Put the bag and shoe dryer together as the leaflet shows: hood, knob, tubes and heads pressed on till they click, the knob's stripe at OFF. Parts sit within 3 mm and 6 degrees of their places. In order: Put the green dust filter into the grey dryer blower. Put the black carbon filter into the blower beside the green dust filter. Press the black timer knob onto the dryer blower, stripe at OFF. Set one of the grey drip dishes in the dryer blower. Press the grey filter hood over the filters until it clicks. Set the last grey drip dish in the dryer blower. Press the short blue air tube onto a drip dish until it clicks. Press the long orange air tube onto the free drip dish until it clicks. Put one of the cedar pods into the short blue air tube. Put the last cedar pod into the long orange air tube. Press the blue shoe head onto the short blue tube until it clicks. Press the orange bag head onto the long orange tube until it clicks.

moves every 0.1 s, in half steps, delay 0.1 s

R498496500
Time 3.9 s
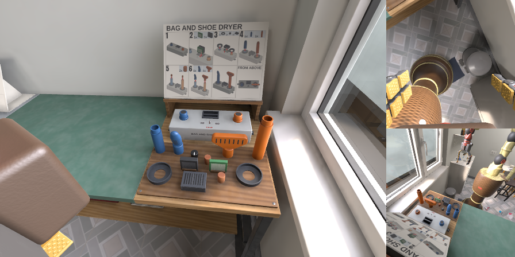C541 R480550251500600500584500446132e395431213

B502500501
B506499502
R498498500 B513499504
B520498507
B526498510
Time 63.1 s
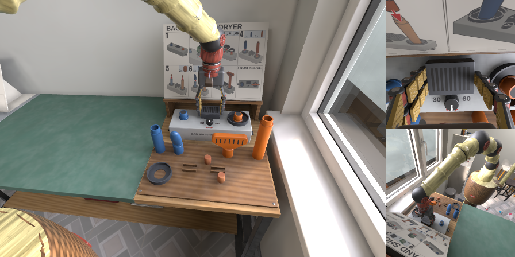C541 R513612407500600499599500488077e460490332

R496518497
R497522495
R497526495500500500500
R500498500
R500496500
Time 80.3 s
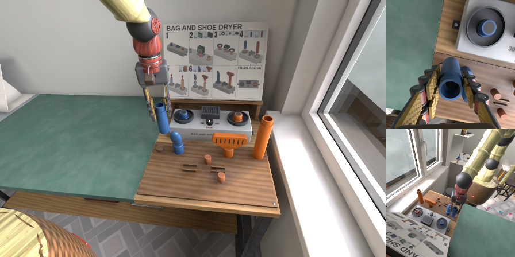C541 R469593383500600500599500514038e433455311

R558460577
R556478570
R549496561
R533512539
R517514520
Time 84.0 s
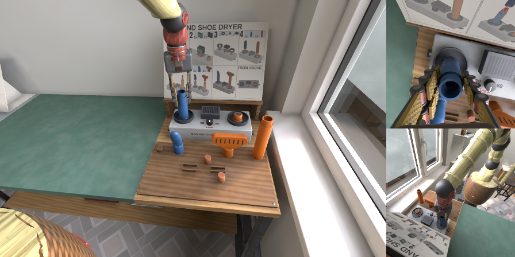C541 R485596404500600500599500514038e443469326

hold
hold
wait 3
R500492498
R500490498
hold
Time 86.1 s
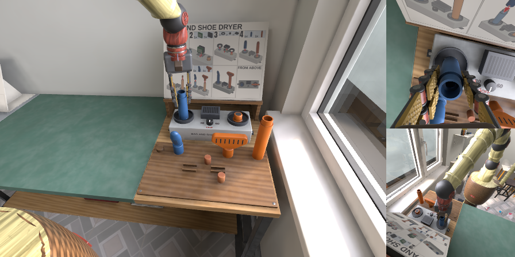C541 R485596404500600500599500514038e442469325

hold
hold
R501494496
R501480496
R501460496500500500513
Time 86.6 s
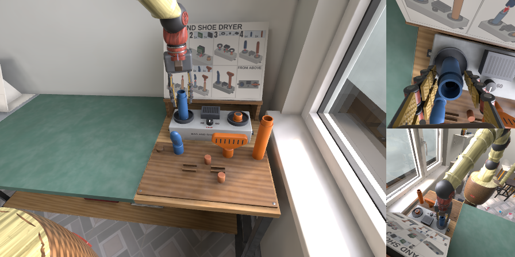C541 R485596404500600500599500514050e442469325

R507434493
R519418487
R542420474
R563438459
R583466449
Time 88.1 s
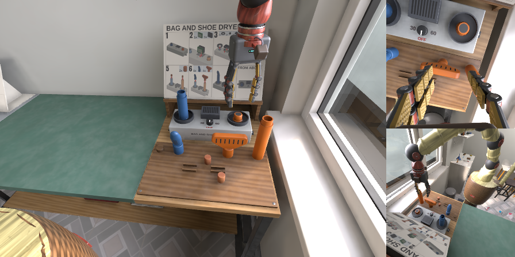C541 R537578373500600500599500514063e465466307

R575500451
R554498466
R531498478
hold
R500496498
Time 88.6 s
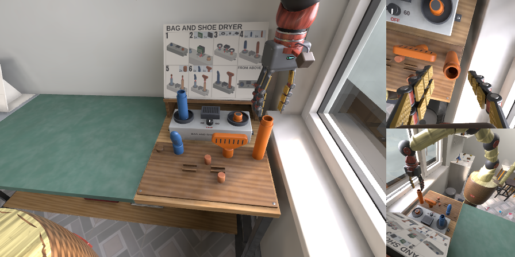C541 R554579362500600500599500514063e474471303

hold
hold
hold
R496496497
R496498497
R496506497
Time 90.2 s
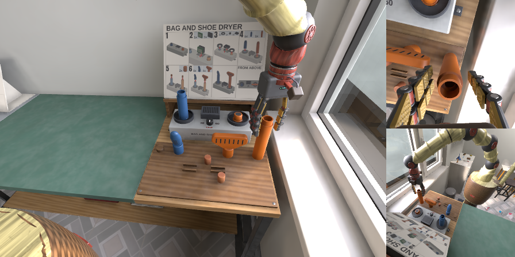C541 R555598361501600500599499514062e478480306

hold
hold
hold
hold
hold
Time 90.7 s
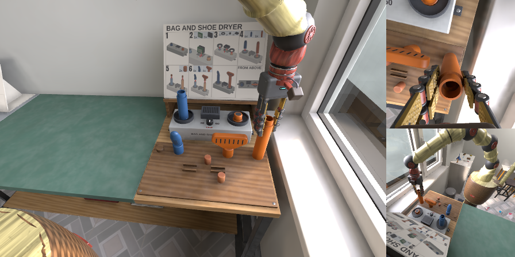C541 R555598361501600500599499514038e478480306

hold
hold
R496496499
R494496499
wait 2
R496496499
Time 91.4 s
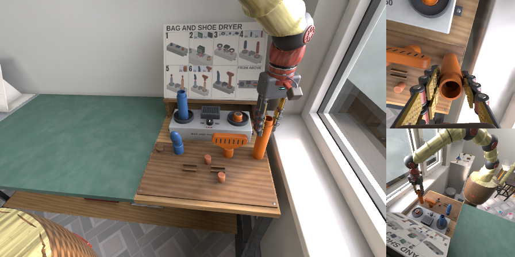C541 R554598361501600500599499514038e478479306

hold
R496492499
R496484499
R496468501
R495446507
R488426518
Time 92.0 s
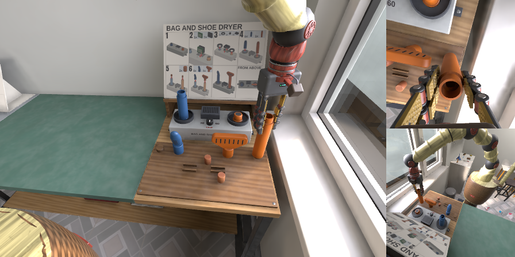C541 R554595361501600499599499514038e477478306

R480416539
R472420560
R467430575
R465440583
R463450586
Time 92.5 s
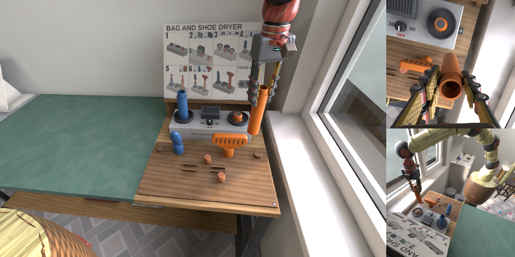C541 R549576375501600499599499514038e472473309

R463460586
R462480580
R468498569
R479512545
R490514520
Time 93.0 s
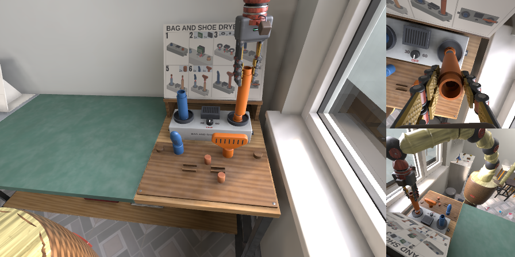C541 R541571396501600499599499514038e469479320

R496508501
hold
hold
hold
hold
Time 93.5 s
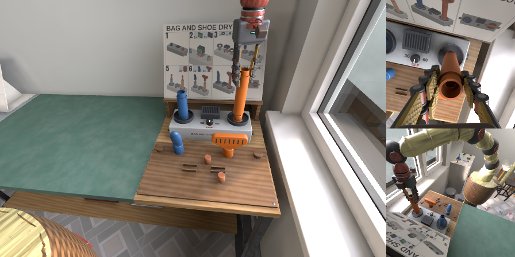C541 R540573397501600500599499514038e469481321

hold
R496500499
R498502498
R498504498
R498504498
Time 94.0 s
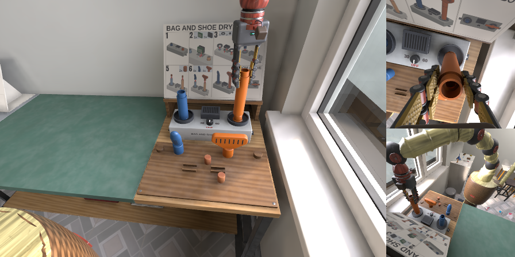C541 R541574397501600500599499514038e469481322

R496506497
R496506497
R496506499
R496506499
R496506499
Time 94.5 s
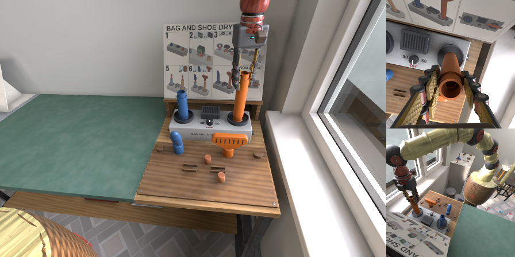C541 R541577397501600500599499514038e469482322

R496506497
R496506497
R496506497
R496506497
R496506497
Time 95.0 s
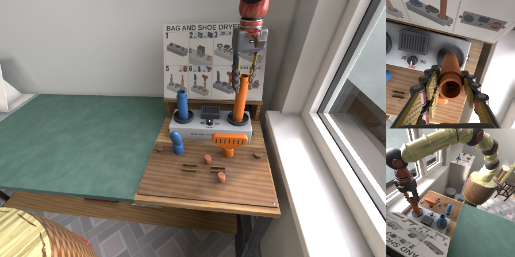C541 R541579397501600500599499514038e470483322

R496506497
R496504499
R496506499
R496510497
R496514497
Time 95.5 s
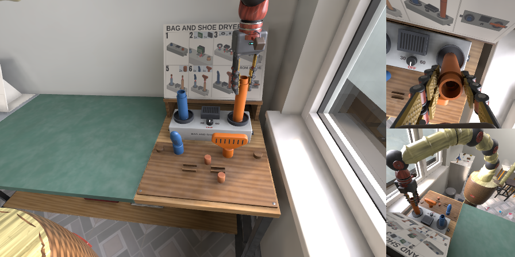C541 R541580397501600500599499514038e470484322

R496518497
R496522497
R496526497
R498496500
R498496500
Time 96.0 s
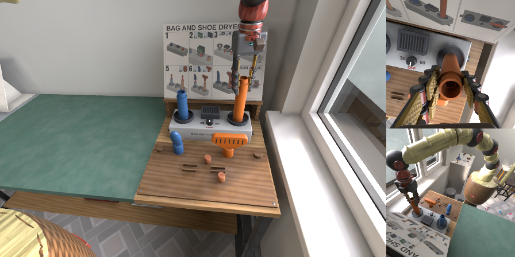C541 R541581397501600500599499514038e470485323

hold
hold
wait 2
R498492500
R498490500
R498488500
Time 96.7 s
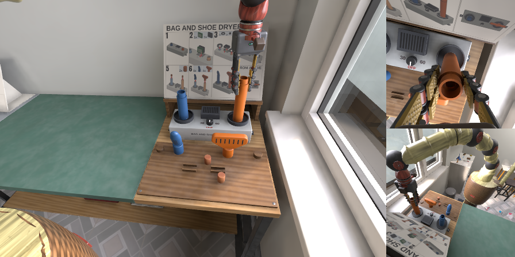C541 R541581397501600499599499514038e470484323

hold
hold
R496494497
hold
hold
hold
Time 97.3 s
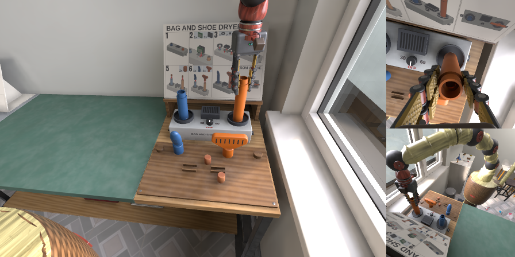C541 R540581397501600500599499514038e469483322

R496496497
hold
hold
hold
hold
R496496497500500500512
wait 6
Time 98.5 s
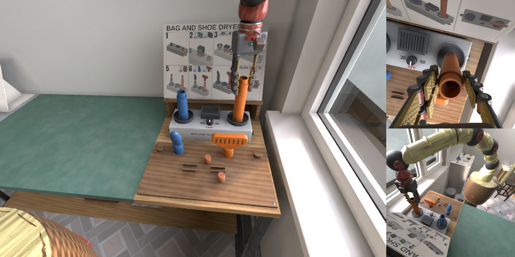C541 R540581397501600500599499514047e469483322

hold
R496488499
R498472500
R498448500502500500493
R495426495
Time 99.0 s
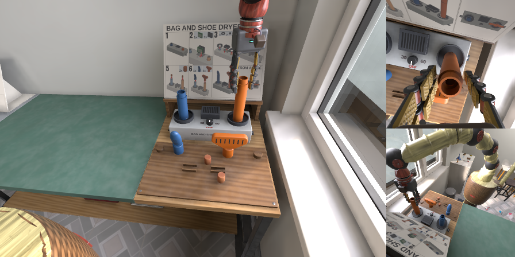C541 R541578397501600500599499514050e469483322

R481416480
R462422456
R448462435
R443514428
R444562430
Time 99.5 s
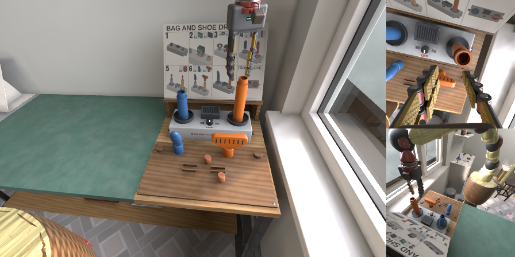C541 R533563388501600501599499514043e463468314

R448578435
R447578437
R446574434
R446574432
R446574432
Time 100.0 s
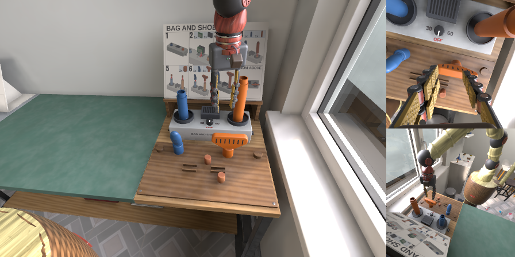C541 R520584371501600501599499514043e456460306

R449578437
R454584442498500500500
R462588454
R474586466
R483572480
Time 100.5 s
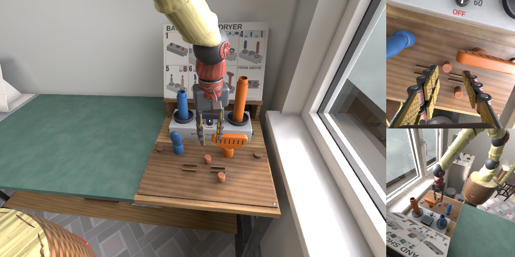C541 R509605358501600500599499514043e455461304

R490550488
R493524493
R495508495
hold
hold
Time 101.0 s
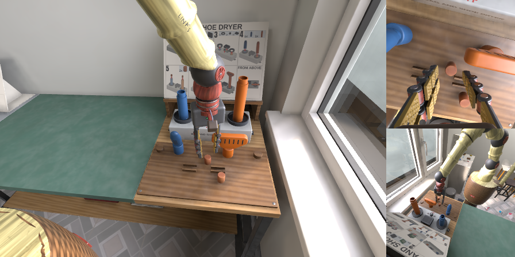C541 R507615355501600500599499514043e458467306

hold
hold
R500496500
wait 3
R498504498
R498514498
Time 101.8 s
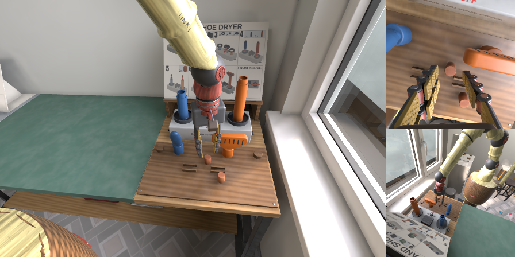C541 R508615356501600500599499514043e458467306

R498528498
R500534498
R498532498
R498522498500500500473
R498510500
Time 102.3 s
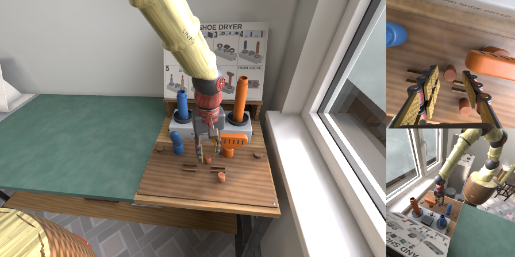C541 R508622355501600500599500514043e460471308

R496504497
hold
hold
hold
hold
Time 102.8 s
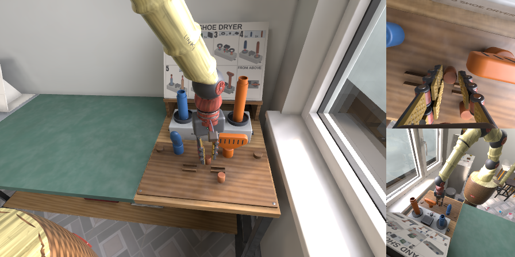C541 R508624355501600500599500514024e461472309

hold
R498496500500500500492
hold
hold
R498484498
R498468500
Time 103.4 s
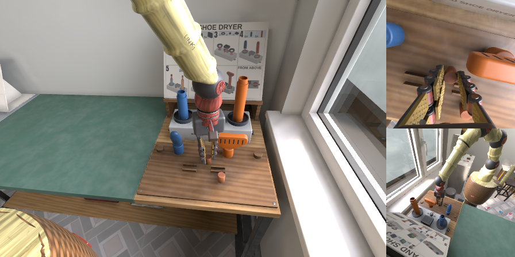C541 R508624355500600499599500514023e461473309

R498438502
R495416505
R491396517
R484392528
R474404552
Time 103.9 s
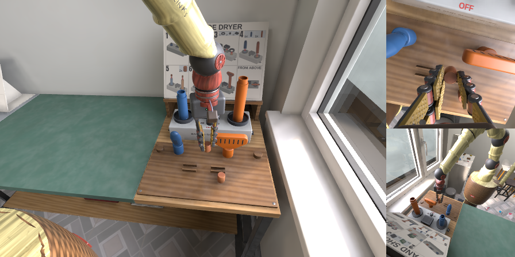C541 R507606357501600500599499514023e455463305

R463420572
R457432585
R456434589
R456432587
R457432585
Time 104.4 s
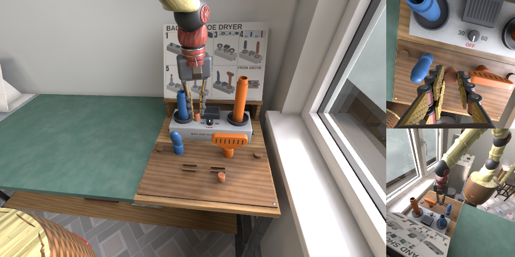C541 R498587377501600499599499514023e446457308

R459434586
R459440584
R460456582
R463480574
R474502550
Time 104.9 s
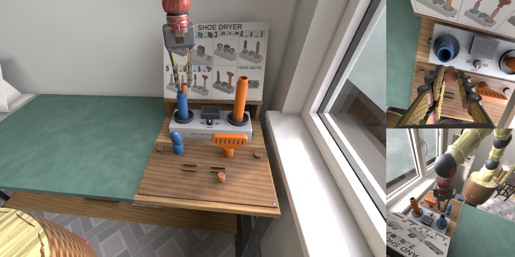C541 R488574399501600499599499514023e440457315

R487512524
R497510506
R500502498
hold
hold
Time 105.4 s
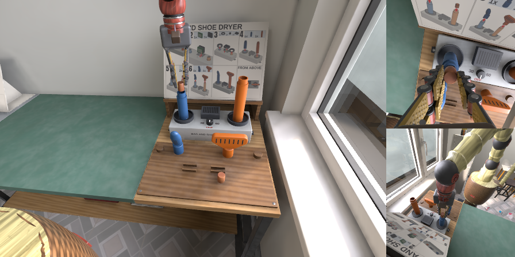C541 R485576404501600499599500514023e440461320

hold
hold
hold
R501496496
R501496494
hold
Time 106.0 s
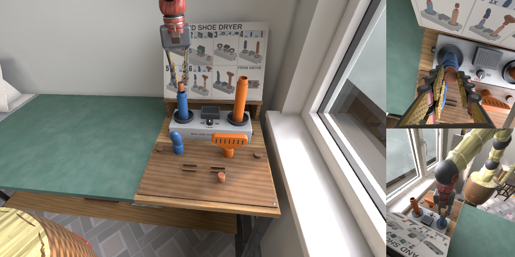C541 R485576404501600499599500514023e440461320

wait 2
R500498498
R498502498
R498504498
R498502498
R500502498
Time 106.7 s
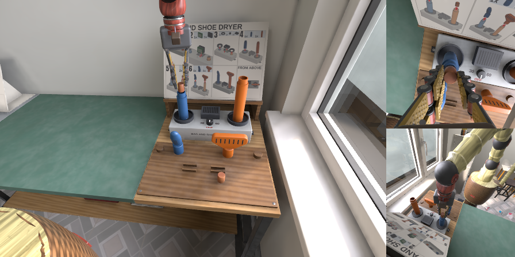C541 R485577404500600499599500514023e440461320

R500504498
R498508498
R500508498
R501508496
R501506496
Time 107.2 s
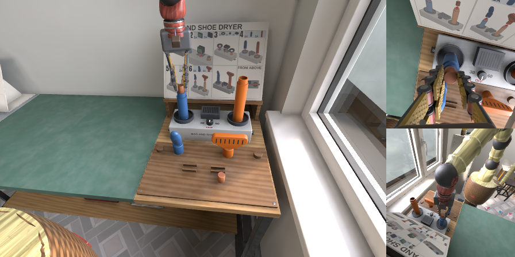C541 R485579404500600499599500514023e440462321

R499506496
R498508498
R500508498
R500506498
R500502498
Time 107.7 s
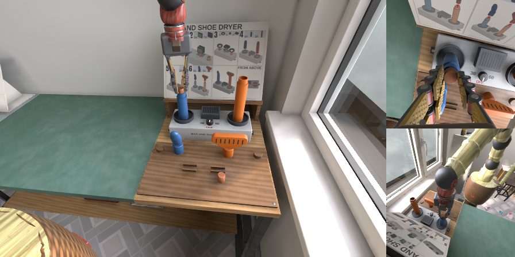C541 R485582404500600499599500514023e440463322

hold
hold
R501500496500500500512
hold
hold
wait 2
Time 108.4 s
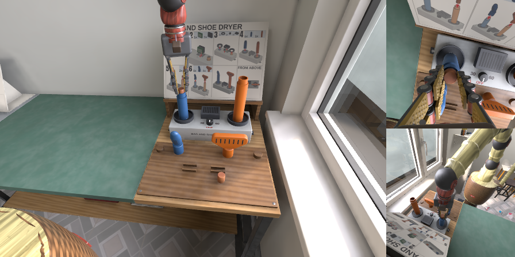C541 R485582404500600499599500514023e441463322

R500498498
hold
hold
R498490498
R498478498
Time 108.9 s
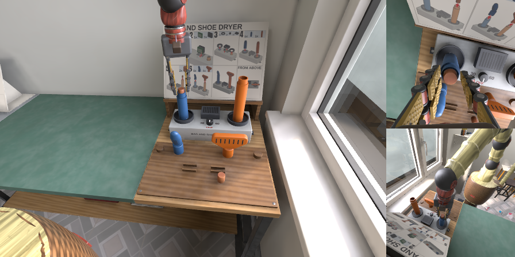C541 R485582404500600499599500514035e441463322

R505462487502500500507
R514448468
R528462442
R538496422
R544536409
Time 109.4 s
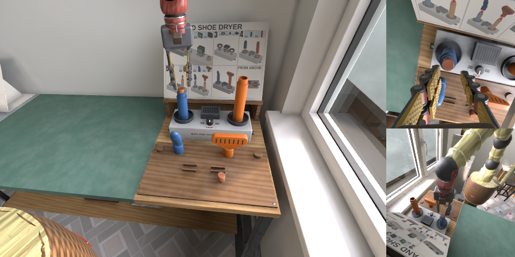C541 R487574399501600501599499514039e440458316

R544554411
R544558413
R542556412
R540556410
R540556412
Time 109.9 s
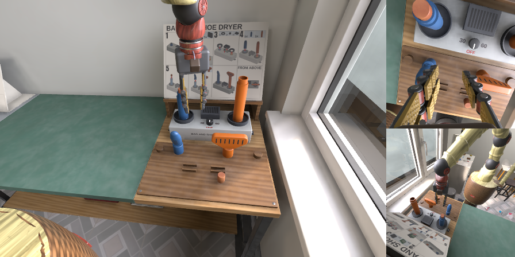C541 R498587377500600500599500514042e446457307

R542558412
R542558412
R542558412
R540556412
R539554416
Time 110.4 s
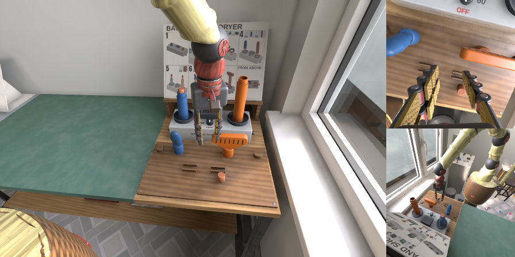C541 R509603354500600500599500514042e455460301

R535550423
R526540438
R516526458
R509510477
R502502490
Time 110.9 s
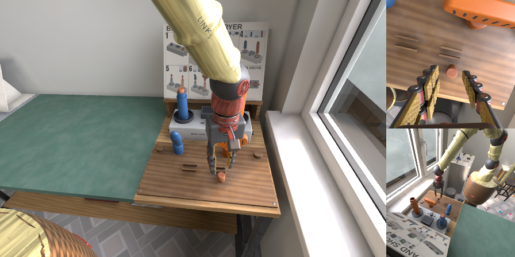C541 R518615337500600501599500514042e463465296

hold
hold
hold
R496496499
R494496501
hold
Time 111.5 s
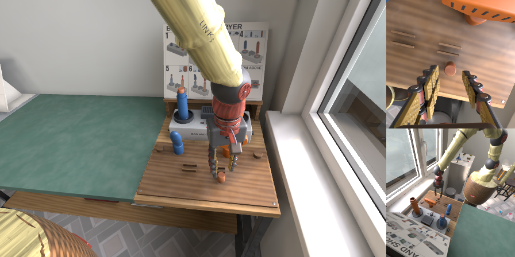C541 R518615336500600500599500514042e464465296

hold
hold
R498504500
R500512500
R500526498500500498500
R500534498
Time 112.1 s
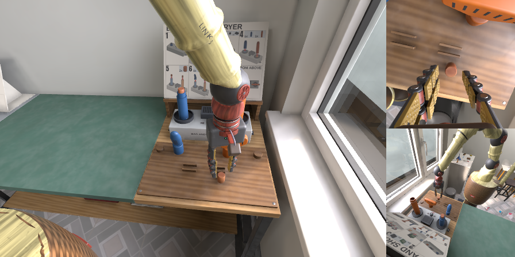C541 R518617336500600500599500514042e464466297

R496532497
R498522500500500500474
R498508500
R498502500
hold
